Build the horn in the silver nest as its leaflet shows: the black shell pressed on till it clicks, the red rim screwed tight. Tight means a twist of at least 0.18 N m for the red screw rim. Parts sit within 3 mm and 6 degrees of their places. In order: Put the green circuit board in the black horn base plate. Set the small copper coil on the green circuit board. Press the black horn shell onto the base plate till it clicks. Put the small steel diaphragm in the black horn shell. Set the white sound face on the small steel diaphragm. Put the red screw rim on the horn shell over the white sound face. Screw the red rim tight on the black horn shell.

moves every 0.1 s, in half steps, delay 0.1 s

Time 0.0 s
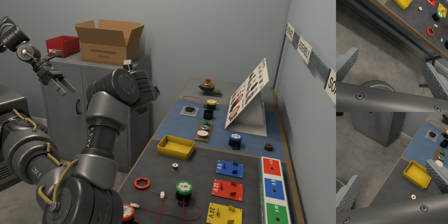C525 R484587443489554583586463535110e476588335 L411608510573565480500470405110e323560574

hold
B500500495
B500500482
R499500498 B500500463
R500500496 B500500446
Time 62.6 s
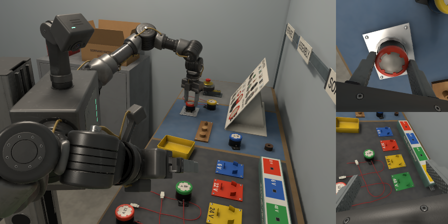C525 R511588366552554566585463462110e427588298 L541648586500600500560500420054e481563588

L500500500500628500500e501504502
L499500498500628500500
L500500500500626500500e501502502
L498500501500624500500
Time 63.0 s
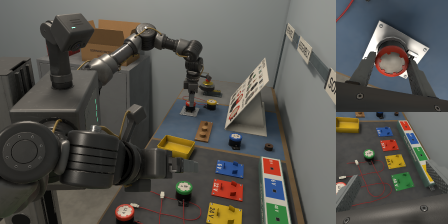C525 R511588366552554566585463462110e426588298 L541648586500600500480500402054e481563588

L498500501500624500500e501504502
L498500501500626500500
L499500498500626500500e501506502
L500500500500628500500
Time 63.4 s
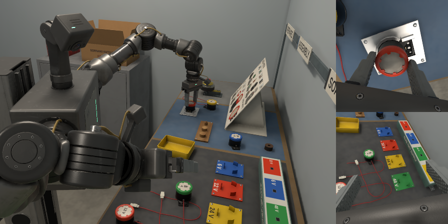C525 R511588366552554566585463462110e426588298 L541648586500600500415500447054e480563588

L500500500500628500500
L498500501500618500500
L497500499500580500500
hold
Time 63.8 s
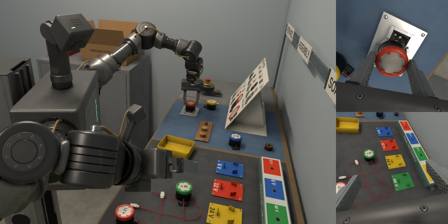C525 R511588366552554566585463462110e427588298 L541648586500600500402500521054e480561587

L500500500500508500500
hold
hold
L500500500500500500510
L500500500500500500506
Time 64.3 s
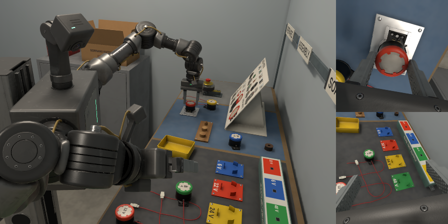C525 R511588366552554566585463462110e427588298 L541648586500600500402500522054e480561587

hold
hold
L500500500500478500500
L500500500500438500500
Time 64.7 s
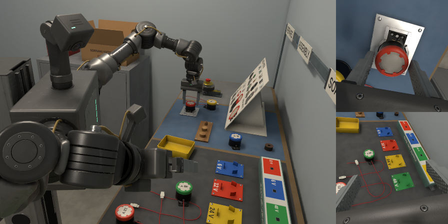C525 R511588366552554566585463462110e427588298 L541648585500600500402500518060e480561587

L500500500500402500500
L500500500500386500500
L501500502500384500500
L501500502500386500500
